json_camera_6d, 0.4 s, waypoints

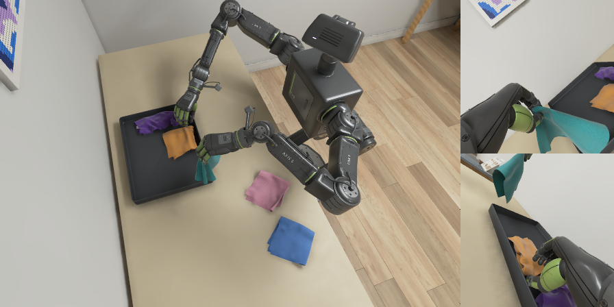R -191 -142 1263, -16 79 60, -42 49 -76, 29, tips 17 22 125, 21 67 125, 4 66 125, -12 67 122, -27 69 109. L -83 0 952, -45 49 75, 89 16 43, 0, tips 15 -42 123, 21 -58 125, 4 -57 125, -13 -51 122, -28 -54 109. Base. Camera 1835, 0 -52 -85
{"right": {"position": [-0.191, -0.142, 1.263], "rotation": [0.892, 0.373, -0.257, -0.425, 0.492, -0.760], "gripper": 0.029, "thumb": [0.017, 0.022, 0.125], "index": [0.021, 0.067, 0.125], "middle": [0.004, 0.066, 0.125], "ring": [-0.012, 0.067, 0.122], "little": [-0.027, 0.069, 0.109]}, "left": {"position": [-0.083, 0.000, 0.952], "rotation": [-0.088, -0.854, 0.513, 0.890, 0.164, 0.426], "gripper": 0.000, "thumb": [0.015, -0.042, 0.123], "index": [0.021, -0.058, 0.125], "middle": [0.004, -0.057, 0.125], "ring": [-0.013, -0.051, 0.122], "little": [-0.028, -0.054, 0.109]}, "base": [0.000, 0.000, 0.000]}

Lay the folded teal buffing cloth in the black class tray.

{"right": {"position": [-0.191, -0.148, 1.257], "rotation": [0.892, 0.375, -0.254, -0.425, 0.499, -0.755], "gripper": 0.025, "thumb": [0.015, 0.027, 0.125], "index": [0.021, 0.067, 0.125], "middle": [0.004, 0.067, 0.125], "ring": [-0.012, 0.066, 0.122], "little": [-0.028, 0.069, 0.109]}, "left": {"position": [-0.083, 0.001, 0.952], "rotation": [-0.088, -0.854, 0.512, 0.890, 0.163, 0.425], "gripper": 0.000, "thumb": [0.017, -0.054, 0.118], "index": [0.020, -0.048, 0.122], "middle": [0.004, -0.053, 0.123], "ring": [-0.012, -0.052, 0.121], "little": [-0.028, -0.054, 0.109]}, "base": [0.000, 0.000, 0.000]}
